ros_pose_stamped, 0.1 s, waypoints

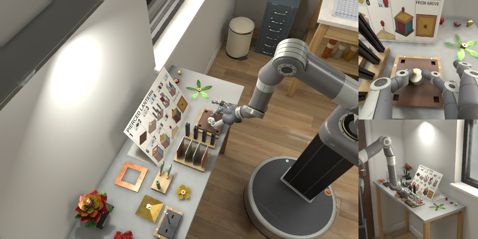R 274 -555 915, 29 -67 -68, -92 -40 0, 17, tips 0 -23 175, 30 94 176, 0 18 176, -30 94 177. Base. Camera 937 -63 2154, -36 -41 -84, -72 69 -3
pose: {position: {x: 0.2739, y: -0.5550, z: 0.9146}, orientation: {x: 0.767, y: -0.503, z: 0.334, w: 0.220}}
gripper: {position: 0.0174}
thumb: {thumb_x: 0.0000, thumb_y: -0.0231, thumb_z: 0.1750}
index: {index_x: 0.0303, index_y: 0.0943, index_z: 0.1764}
middle: {middle_x: 0.0000, middle_y: 0.0176, middle_z: 0.1759}
ring: {ring_x: -0.0303, ring_y: 0.0944, ring_z: 0.1765}
base: {forward: 0.0000, left: 0.0000, turn_left: 0.000}

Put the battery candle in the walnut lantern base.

pose: {position: {x: 0.2739, y: -0.5550, z: 0.9186}, orientation: {x: 0.767, y: -0.503, z: 0.332, w: 0.221}}
gripper: {position: 0.0027}
thumb: {thumb_x: 0.0000, thumb_y: 0.0054, thumb_z: 0.1620}
middle: {middle_x: 0.0000, middle_y: -0.0214, middle_z: 0.1544}
ring: {ring_x: -0.0303, ring_y: 0.0935, ring_z: 0.1764}
base: {forward: 0.0003, left: 0.0000, turn_left: 0.000}
